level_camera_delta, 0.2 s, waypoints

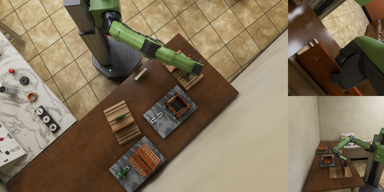R 256 1302 427, 24 95 20, -76 5 65, 3, tips 17 42 122, 22 61 123, 4 59 121, -12 70 122. Base. Camera 1397, 0 99 16, 100 0 0

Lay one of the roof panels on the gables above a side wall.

R500440490501500499497t500512495i499492497m500495497r500501500 B500500500
